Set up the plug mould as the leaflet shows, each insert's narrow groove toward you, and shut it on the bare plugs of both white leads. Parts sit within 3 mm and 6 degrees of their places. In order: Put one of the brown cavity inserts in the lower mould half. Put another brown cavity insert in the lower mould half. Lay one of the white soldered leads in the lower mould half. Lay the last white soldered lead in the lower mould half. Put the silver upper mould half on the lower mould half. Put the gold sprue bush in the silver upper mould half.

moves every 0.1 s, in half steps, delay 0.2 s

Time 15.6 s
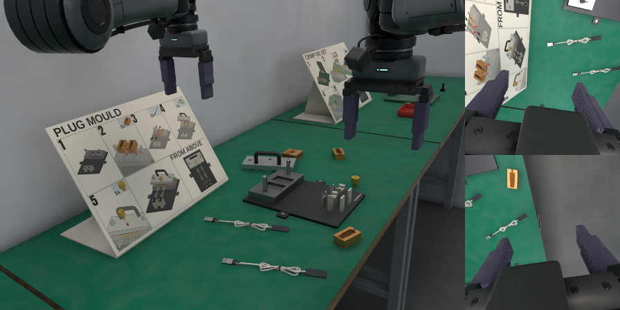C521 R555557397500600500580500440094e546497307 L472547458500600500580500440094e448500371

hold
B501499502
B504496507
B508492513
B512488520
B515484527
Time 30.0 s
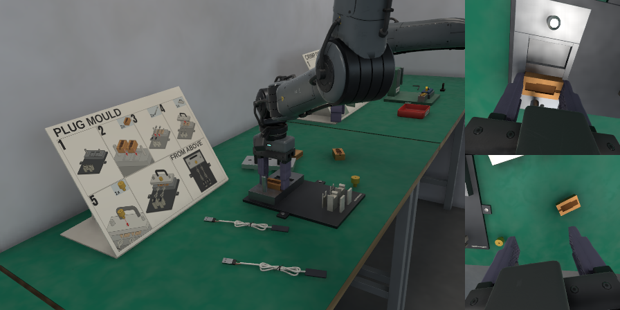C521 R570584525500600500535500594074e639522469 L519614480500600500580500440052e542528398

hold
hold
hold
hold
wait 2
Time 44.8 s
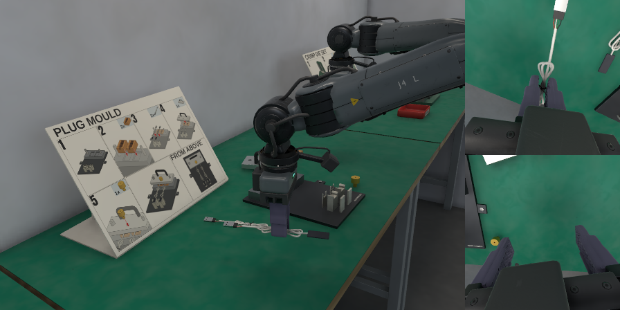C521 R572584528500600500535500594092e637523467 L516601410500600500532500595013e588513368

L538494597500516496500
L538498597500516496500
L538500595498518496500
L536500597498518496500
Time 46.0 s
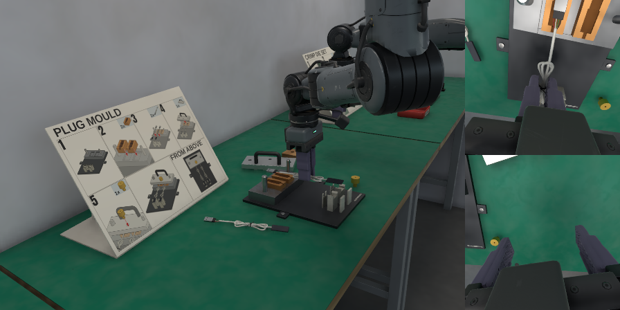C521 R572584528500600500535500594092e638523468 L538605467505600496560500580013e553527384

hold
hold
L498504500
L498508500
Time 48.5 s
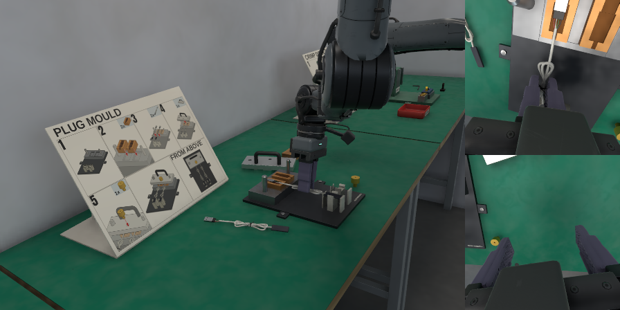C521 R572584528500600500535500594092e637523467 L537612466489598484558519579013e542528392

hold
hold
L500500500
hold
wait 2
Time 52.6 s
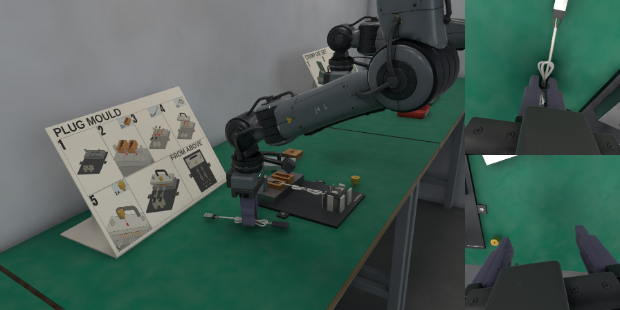C521 R572584528500600500535500594092e637523467 L502617445500600500533500594013e559527386

L556428542498512498500
L575452554498518496500
L585474563498520496500
L588490565500522496500
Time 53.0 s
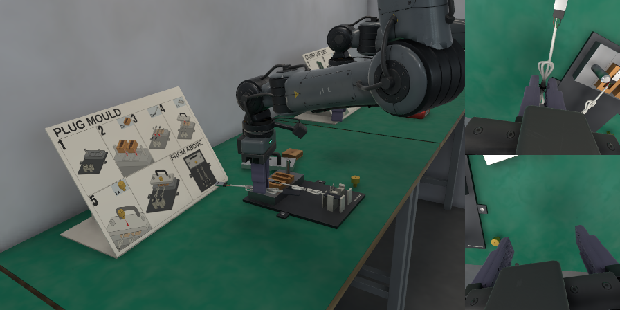C521 R571584528500600500535501594092e637523467 L511600451501600499540500592013e557526378

L590500565500522494500
L590504565498520494500
L585514563498516498500
L575528556500510498500
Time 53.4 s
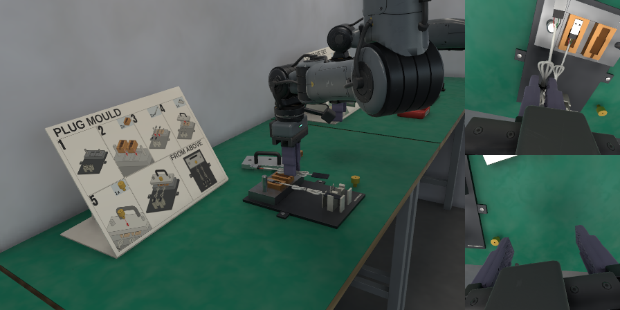C521 R572584528500600500535500594092e637523467 L531599466504600497554500584013e551527381

L547540532500506498500
L519542511
L502526500
hold
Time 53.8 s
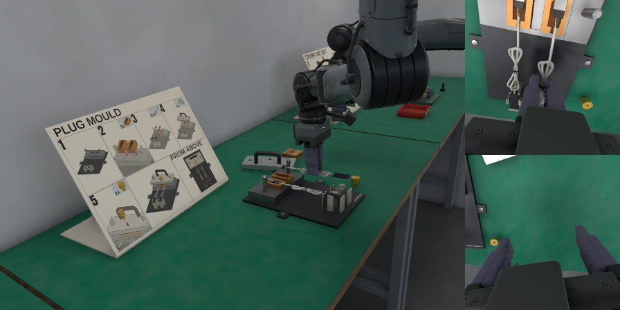C521 R572584528500600500535500594092e638523468 L544606476504600496560501580013e552528392

hold
hold
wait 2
L500504500
L498510500
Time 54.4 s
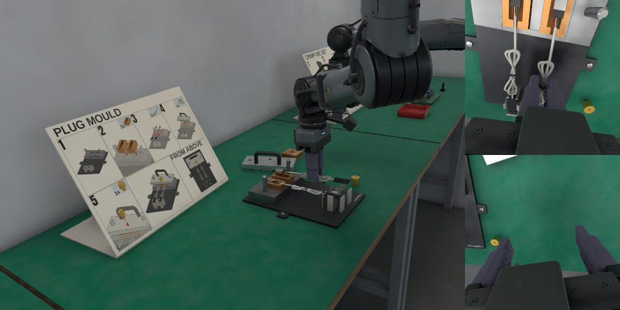C521 R572584528500600500535500594092e637523467 L544608475504600496560501580013e554528393

L498510500500500502500
L500506500
L498504498
L496502496498500502500
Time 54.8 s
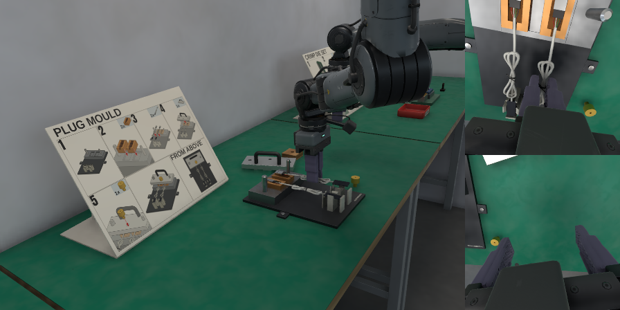C521 R572584528500600500535500594092e637523467 L544609475503600496560501580013e554528393

L498502498491500507500
L500502500481500514500
L498502500477500516500
L498500500479502514500
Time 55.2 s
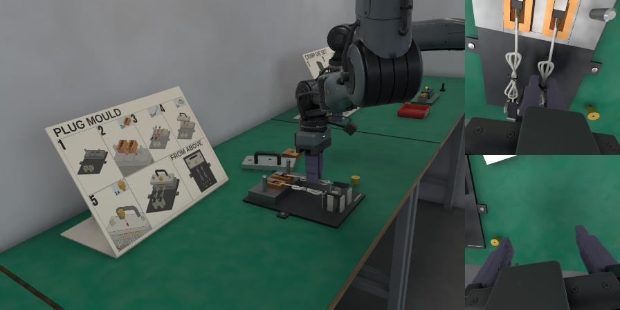C521 R572584528500600500535500594092e637523467 L544610475500600491560508580013e551528395

L500500498489500509500
L500500500496500502500
hold
hold
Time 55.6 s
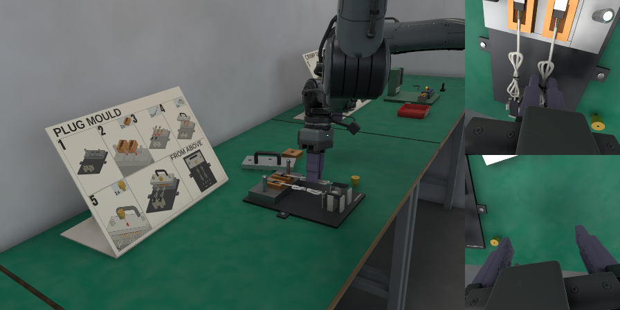C521 R572584528500600500535500594092e638523468 L544610475490597479559522577013e544527403

L500502500500498502500
L500504500500498506500
L500506500500500506500
L498508498502500506500
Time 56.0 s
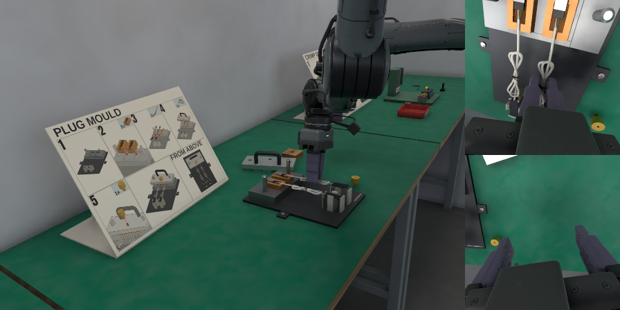C521 R572584528500600500535500594092e637523467 L544610475490597479559523578013e544527404

L500504500504500504500
hold
L500500500
hold
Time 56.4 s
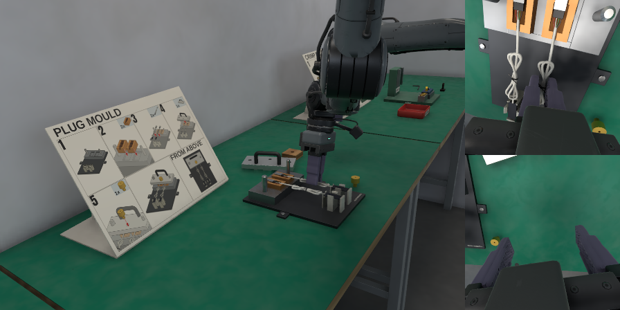C521 R572584528500600500535500594092e637523467 L544612475486597481558524578013e543527404

L500500500500500500511
hold
hold
hold
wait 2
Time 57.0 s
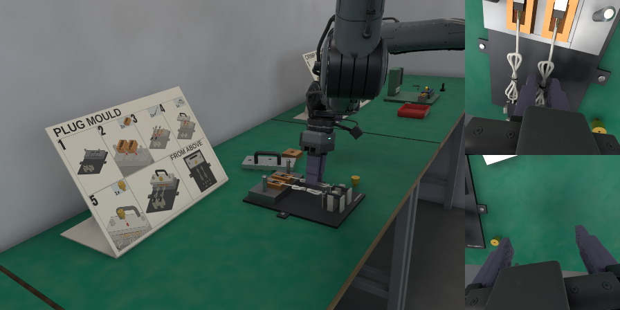C521 R572584528500600500535500594092e637523467 L544612475486597481558523578024e543527404

R476508500 L500474500
R448518502500498500500 L500446498500500500510
R424526504 L489426493
R412532501500496500500 L481414484502500500519
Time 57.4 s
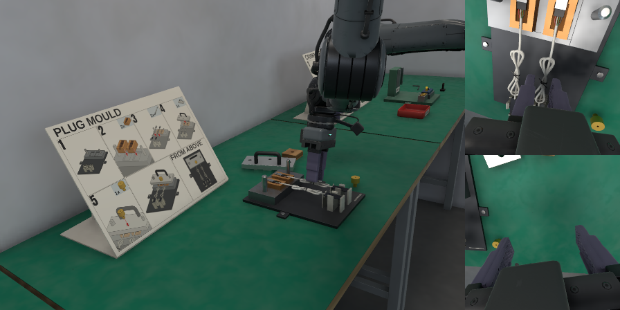C521 R568586528500600500535500594092e637523469 L544607475486597481558523578024e542527403

R408534501 L469418468504500498500
R406532502500496500500 L456430455506500496509
R406532502500494502500 L447446444505500494500
R408532501500494502500 L439462437505500494509
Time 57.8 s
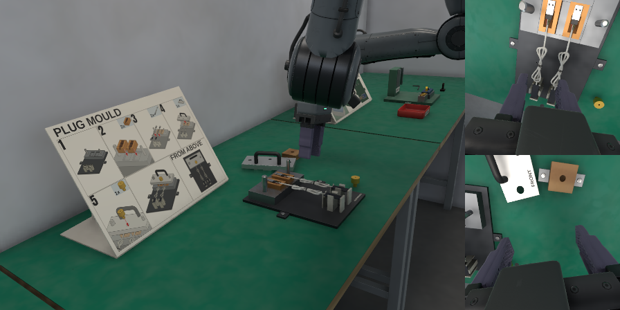C521 R549593529500600500532500595092e628527483 L539590470487598484559520578049e531527395

R412532501 L434476431505500494500
R416530501500498500500 L432482431508498495500
R434522501500496502500 L434484431508498495500
R454514502 L434486431508500495500
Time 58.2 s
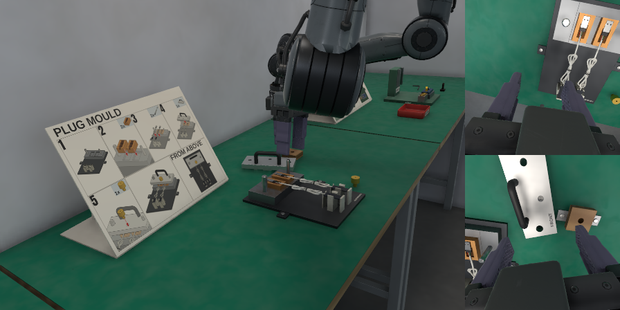C521 R528600529500600500529500596092e612528494 L525582456493599489559513579061e526525377

R480508502 L436488433508500495500
R494502500500500500500 L434486433506500496500
L435486435506500496500
L439488439506500496500
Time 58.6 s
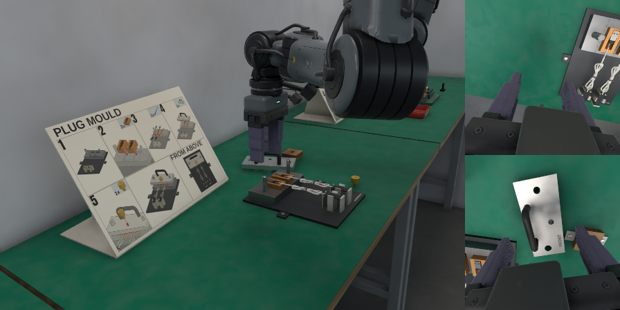C521 R520603530500600500528500596092e602526499 L510578441497600496559505580061e538523362

L452490450504500498500
L467494467502500500500
L483498483
hold
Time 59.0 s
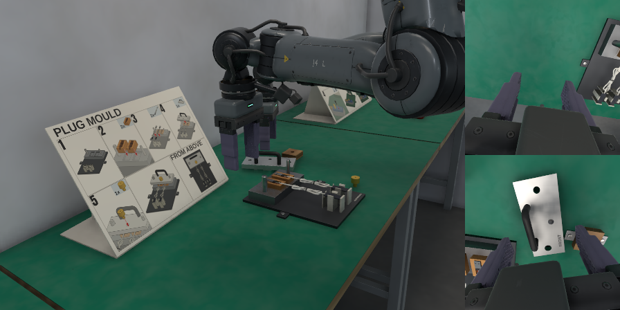C521 R520603530500600500528500596092e602526499 L498575429500600500559500580061e552523362

hold
hold
R500530500
R502560502
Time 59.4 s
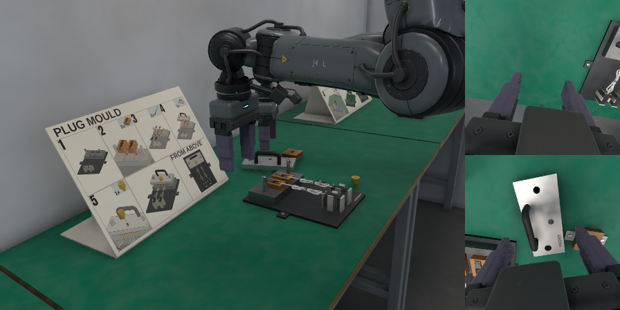C521 R520603530500600500528500596092e602526499 L497575427500600500559500580061e554523362

R502568502
R500560502500500500489
R500544500
R500524500
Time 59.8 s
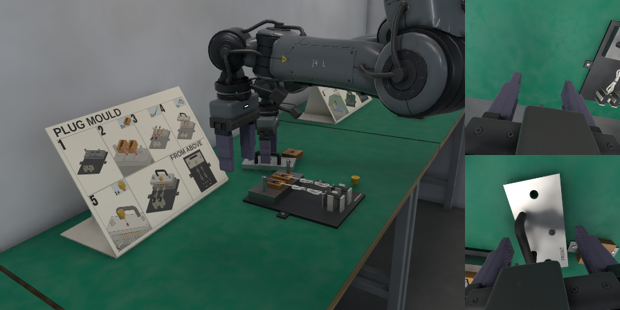C521 R520615530500600500528500596092e599525501 L497575427500600500560500580061e554523362

R500510500
hold
hold
R500500500500500500475
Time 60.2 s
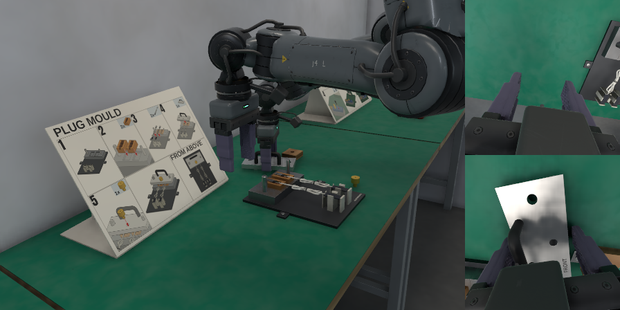C521 R520620530500600500528500596081e596524503 L497575427500600500560500580061e554523362

hold
hold
hold
hold
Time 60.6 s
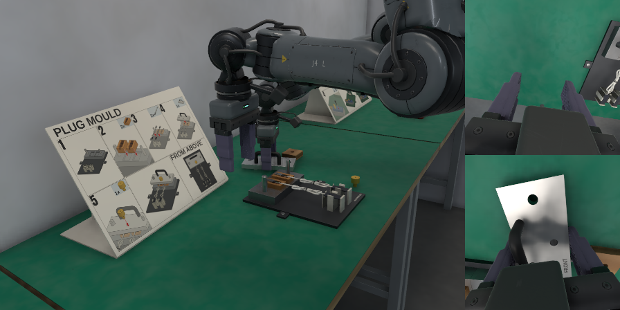C521 R520620530500600500528500596070e596524503 L497575427500600500559500580061e554523362

hold
R500478500
R500454498
R498442496500508502500
R499440490500520500500
R500444478500538500500
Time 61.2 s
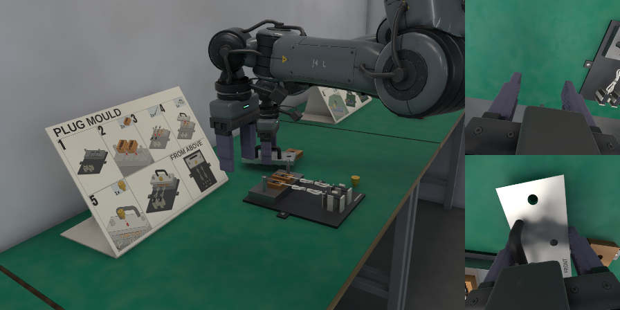C521 R520614530500600500528500596070e598525502 L497575427500600500559500580061e554523362

R498452470500556500500
R499462460500568500500
R500468454500572500500
R502474448500572500500
